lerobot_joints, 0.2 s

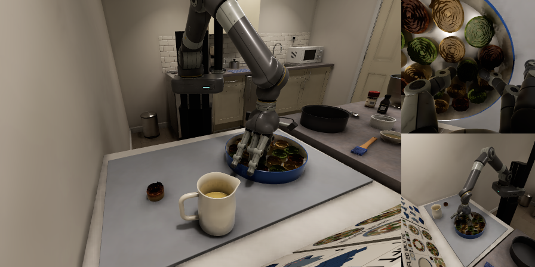R joints -18 49 18 90 -35 52 71, 590 302 62, 3 -2 -100, 78 -63 4, 46, tips 0 -36 176, 30 115 165, 0 33 178, -30 115 165. Torso joints 860. Base. Camera 1183 153 435, -90 -9 -43, -8 100 -4
{"j1.pos": -18.1, "j2.pos": 48.6, "j3.pos": 17.6, "j4.pos": 89.9, "j5.pos": -35.3, "j6.pos": 51.7, "j7.pos": 70.9, "grip.pos": 30, "thumb_x.pos": 0.0, "thumb_y.pos": -36.3, "thumb_z.pos": 175.5, "index_x.pos": 30.3, "index_y.pos": 114.9, "index_z.pos": 165.1, "middle_x.pos": 0.0, "middle_y.pos": 32.9, "middle_z.pos": 177.7, "ring_x.pos": -30.3, "ring_y.pos": 114.8, "ring_z.pos": 165.3, "t1.pos": 859.5, "forward.pos": 0.0, "left.pos": 0.0, "turn_left.pos": 0.0}

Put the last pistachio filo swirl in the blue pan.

{"j1.pos": -18.1, "j2.pos": 48.5, "j3.pos": 17.6, "j4.pos": 90.0, "j5.pos": -35.3, "j6.pos": 51.6, "j7.pos": 71.0, "grip.pos": 21, "thumb_x.pos": 0.0, "thumb_y.pos": -35.0, "thumb_z.pos": 174.8, "index_x.pos": 30.3, "index_y.pos": 114.6, "index_z.pos": 165.3, "middle_x.pos": 0.0, "middle_y.pos": 30.1, "middle_z.pos": 177.1, "ring_x.pos": -30.3, "ring_y.pos": 118.3, "ring_z.pos": 162.7, "t1.pos": 859.6, "forward.pos": 0.0, "left.pos": 0.0, "turn_left.pos": 0.0}
